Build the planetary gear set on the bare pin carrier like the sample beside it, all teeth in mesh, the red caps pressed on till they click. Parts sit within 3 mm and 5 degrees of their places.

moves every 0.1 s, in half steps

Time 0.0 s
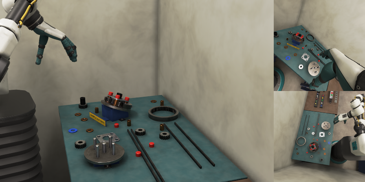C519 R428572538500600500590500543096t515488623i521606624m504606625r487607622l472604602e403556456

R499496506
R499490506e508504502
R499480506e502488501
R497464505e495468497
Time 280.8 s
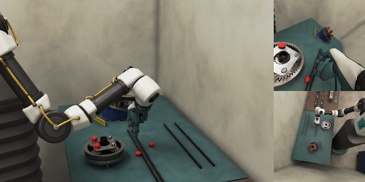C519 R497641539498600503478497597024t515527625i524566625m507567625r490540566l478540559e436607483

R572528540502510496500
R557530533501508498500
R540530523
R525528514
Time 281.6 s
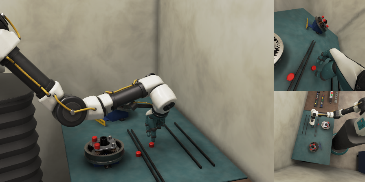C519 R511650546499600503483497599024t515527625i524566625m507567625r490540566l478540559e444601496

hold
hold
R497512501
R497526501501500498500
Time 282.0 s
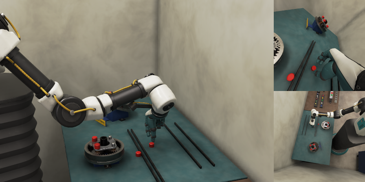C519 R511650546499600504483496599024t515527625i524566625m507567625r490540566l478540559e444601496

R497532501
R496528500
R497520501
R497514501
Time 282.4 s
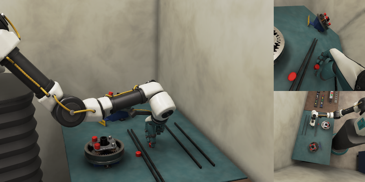C519 R511657546500600504483496599024t515527625i524566625m507567625r490540566l478540559e444601497

R497506501
hold
hold
Rt500506500i500495500m500495500
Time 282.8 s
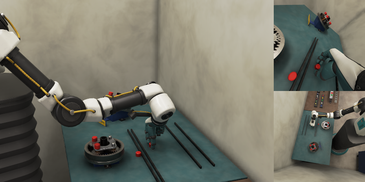C519 R511657546500600504483496599024t515527625i524566625m507566625r490540566l478540559e444601497

hold
Rt500506500i500495500m500495500
R497498501t500507499i500494500m500495500
Rt500502499i500494500m500495500
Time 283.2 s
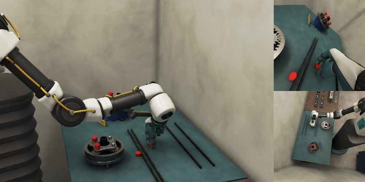C519 R511657546500600504483496599014t515531625i524561626m507561626r490540566l478540559e444601497

Rt500507498i499498499m500498499
Rt501516495i498495497m499495497r500500498l501500499
Rt503525491i498492496m499492495r500500497l501500497
R498490499t503525491i498489496m499490495
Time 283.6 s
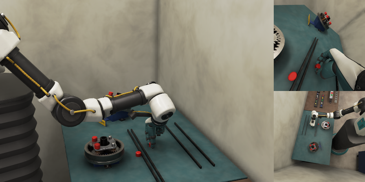C519 R511658546500600504483496599012t515534624i524561625m506561625r490540564l479540557e444601497

R496474498t503523491r500500497
R489454495t502522492i498488496m500489495r500500497l501501498
R476442485l501501498
R458438467r500500497l500500498
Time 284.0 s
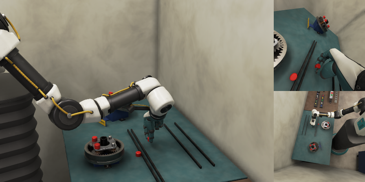C519 R509650544500600504483496599011t515534624i524560625m506561625r490540561l479540555e442603494

R439438450l500500498
R423444438r500501497l500500498
R414450434
R412456433r500501498l500501498
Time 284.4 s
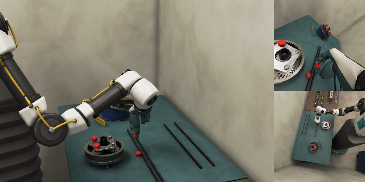C519 R495639532501600504483496599011t515534624i524560625m506561625r490541558l479540552e433608476

R416460435
R424468441
R433478449501498503500r500501499
R447490462
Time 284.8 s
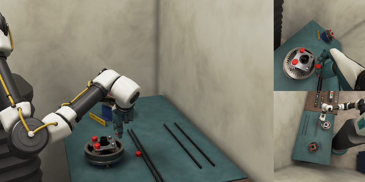C519 R481634521500600504483496598011t515534624i524560625m506561625r490542556l478541551e427603451

R460504473
R476510485r499501499
R490508493
hold
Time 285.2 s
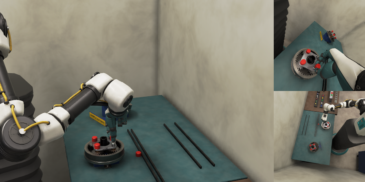C519 R476636518500600505483495598011t515534624i524560625m506561625r490542556l478541551e424598441

R499498502
hold
R499498502
R499502502
R500508504
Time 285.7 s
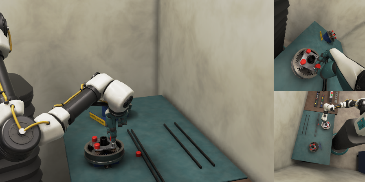C519 R476636518500600504483495598011t515534624i524560625m506561625r489542556l478541551e424598441

R500512504
R500516504
R499518502
R499518502
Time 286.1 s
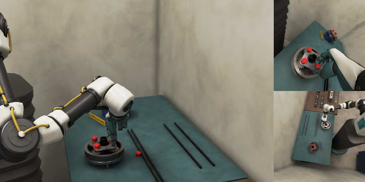C519 R477640518499600504483496598011t515534624i524560625m506561625r489542556l478541551e422600444

R499512502
R499504502
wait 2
Rt501511497i499494498m500494498
Rt500499500i500499500m500499500
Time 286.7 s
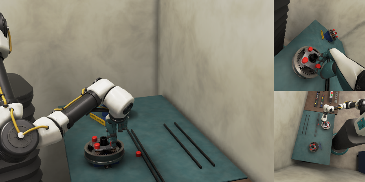C519 R477641518499600504483495598012t515534624i524560625m506561625r489542556l478541551e422601444

Rt500498500i500502500m500502500
Rt500497500i500505500m500504500
hold
hold
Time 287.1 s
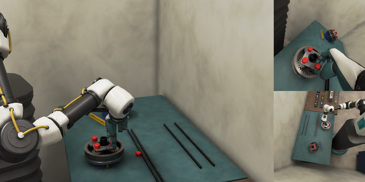C519 R477641518499600504483496598019t515530625i524564625m506564625r489542556l478541551e422601444

Rt500498500i500501500r500498503l501498502
Rr500498506l501498505
R499494502t500499500i500499500r500499505l501498505
R499486502r500500503
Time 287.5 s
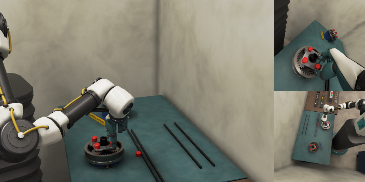C519 R477641518499600504483496598021t515529625i524565625m506565625r490540561l479539555e422601444

R499480502r500500502l500500502
R498478504r500500502l500500502
R498482510498500499500r500500502
R495486520494500499500r500500502l501500502
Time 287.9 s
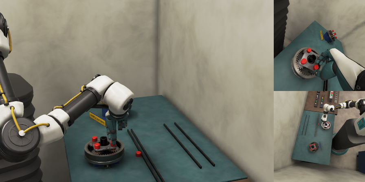C519 R477638518500600504483496598021t515529625i524564625m506565625r490541563l478539558e423600443

R495492526494500499500r500500502
R496496529494500499500r500500502
R497502521l500500501
R497508512
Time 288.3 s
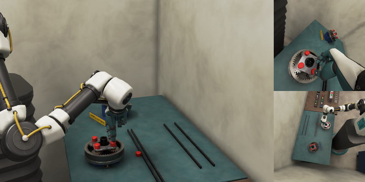C519 R476637523500600501483499598021t515529625i524564625m506565625r490541565l479539559e422606453

R499512502498500499500
R497516501
R497524501
R499528502
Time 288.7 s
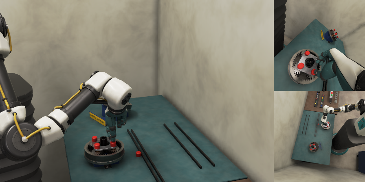C519 R476638523501600500483501598021t515528624i524564625m506565625r490541566l478539560e421607455

R500530500
hold
Rt501501500
hold
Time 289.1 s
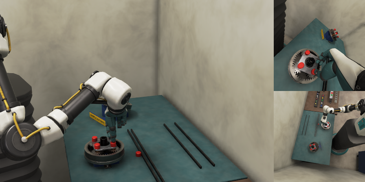C519 R476638523502600498483502598021t515529624i524564625m506565625r490541566l478539560e421608456

hold
Rt500500501
hold
R497524503t500495502i500504500m500504500
R497508503
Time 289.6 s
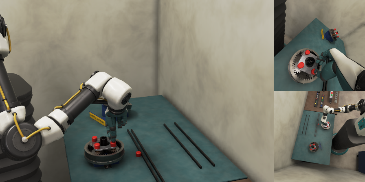C519 R476638523502600498483502598023t515529624i524566625m506567625r490541566l478539560e421608456

R497488503t500494502m500503500
R497470501t500494501
R497456501
R497464501t500500499
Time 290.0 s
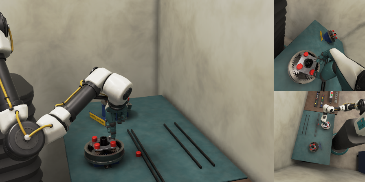C519 R476633523500600499483501598031t515523625i524568625m506568625r490541566l478539560e423605452

Rt500502499
hold
hold
hold
Rt500499501i500502501m500499500
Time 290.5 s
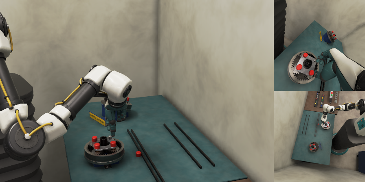C519 R476632523500600500483500598029t515525624i524568625m506568625r490541566l478539560e424604451

Rt500492502i499511502m499491494
Rt499479502i496524502m499478477
Rt500469499i495531498m499478462
Rt500472497i494525496m502488461
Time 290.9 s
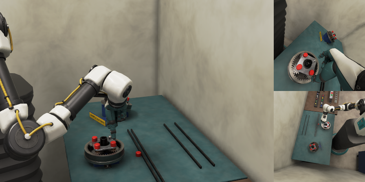C519 R476632523500600500483500598056t515500626i520597627m506545594r490541566l478539560e424604451

Ri495514496m502496473
Rt500492498i496505498m500500488
Rm500499495
hold
hold
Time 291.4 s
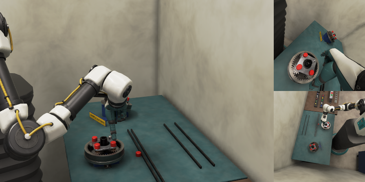C519 R476632523500600500483500598072t515488623i515605624m506543574r490541566l478539560e424604451

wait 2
R515506507t500509502i500485502
R530516512t500512502i500482502
R548526516502500501500t500513501i500485501
R560532519t500511500i500489500
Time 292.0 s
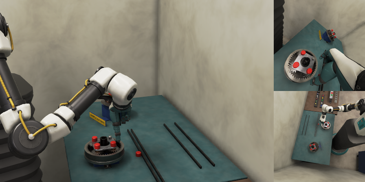C519 R481635524500600500483500598052t515499625i515589626m506543574r490541566l478539560e425606457

R566538519504500500500t500509500i500489500
R566540519504500500500t500510500i500489500
R557540515504502500500t500510500i500488500
R547536513t500509500i500493500
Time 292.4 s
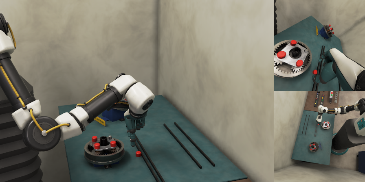C519 R493643528499600503483497598033t515511625i515575626m506543574r490541566l478539560e431607468

R533532511t500509500i500494500
R521526507501500498500t500509500i500496500
R507516503t500499499i500498499
R502506501t501512497i502485496m500500499r500500499l500500499
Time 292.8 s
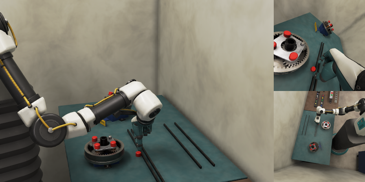C519 R498649529499600504483496599021t515520625i515569625m506543574r490541566l478539560e433607473

Rt500505500i500499500m500501500r500500501l501500500
Rt501516497i501487497m500500499r500500499l501500499
Rt500499501i499507502m500500501r500500501l501500500
R497496501
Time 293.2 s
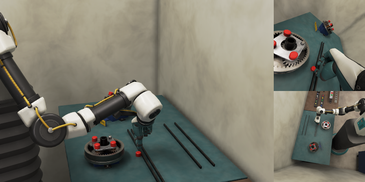C519 R499649529500600504483496599005t516531623i516560624m506543574r490541565l479539559e433607473

hold
R496496500i499503500
R494496499
hold
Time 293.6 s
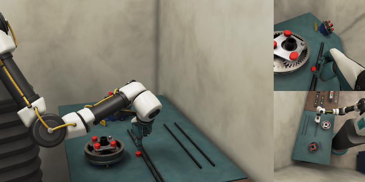C519 R498649529500600504483496599016t515525624i515568625m506543575r490540566l479539559e433607473

hold
hold
R502512501
R504526500500498500500
